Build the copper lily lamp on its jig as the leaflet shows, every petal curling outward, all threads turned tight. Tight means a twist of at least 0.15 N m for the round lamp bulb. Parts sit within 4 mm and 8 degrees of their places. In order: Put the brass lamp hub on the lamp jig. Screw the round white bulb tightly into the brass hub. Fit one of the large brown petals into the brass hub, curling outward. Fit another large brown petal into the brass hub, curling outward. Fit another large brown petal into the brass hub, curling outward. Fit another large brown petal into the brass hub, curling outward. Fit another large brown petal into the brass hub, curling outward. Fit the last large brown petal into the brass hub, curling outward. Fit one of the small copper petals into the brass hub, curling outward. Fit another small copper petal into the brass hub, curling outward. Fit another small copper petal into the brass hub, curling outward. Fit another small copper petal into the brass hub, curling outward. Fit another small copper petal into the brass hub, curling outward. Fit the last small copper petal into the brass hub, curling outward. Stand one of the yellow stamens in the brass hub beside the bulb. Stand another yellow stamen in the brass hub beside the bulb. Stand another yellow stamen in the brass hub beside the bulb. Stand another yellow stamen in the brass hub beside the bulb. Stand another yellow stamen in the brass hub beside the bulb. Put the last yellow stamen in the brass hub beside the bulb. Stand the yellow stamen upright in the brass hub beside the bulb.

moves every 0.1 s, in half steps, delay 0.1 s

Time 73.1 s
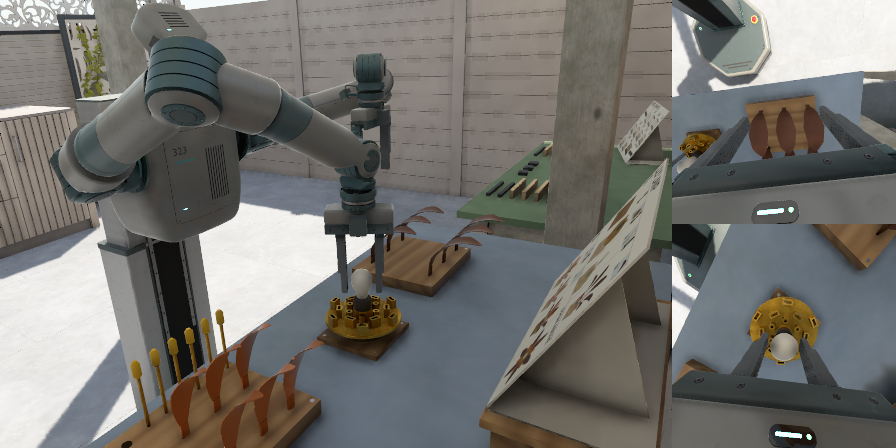C520 R508619475500600500600500495056e448511428 L521585573500600500555500583128e527539655

R497498499499362498500
R499498498499358498500e499536479
R497498499500356500500
R497498499500356500500
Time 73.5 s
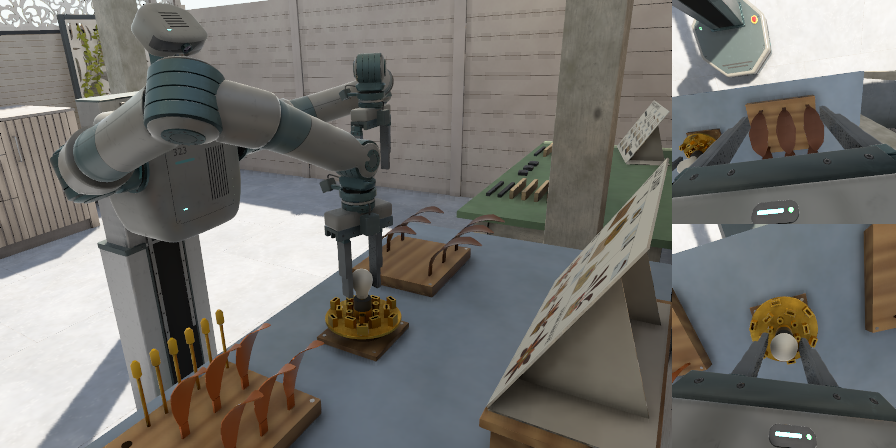C520 R508619475500600500577500563056e447517424 L521585573500600500555500583128e527539655

R497498499500356500500
R497498499500356500500e501532486
R497500499500354500500
R498498501500354500500
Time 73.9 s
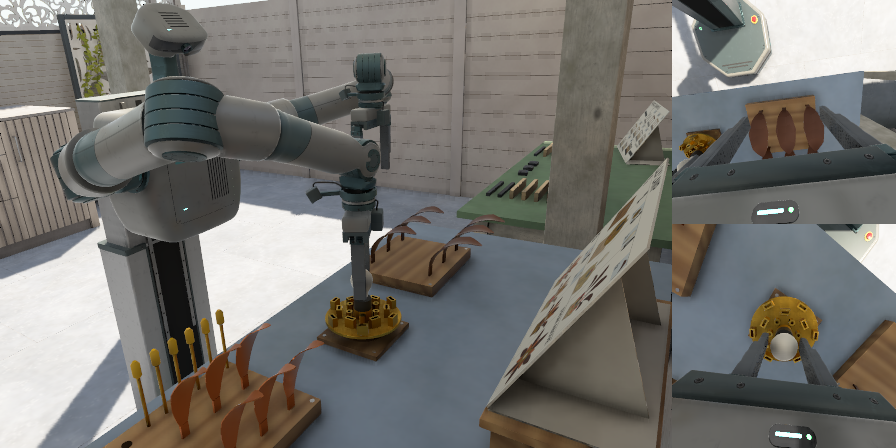C520 R508619475500600500507500600056e447523421 L521585573500600500555500583128e527539655

R497500499500354500500
R497498499502356499500e501530490
R497498499500356500500
R497498499500356500500
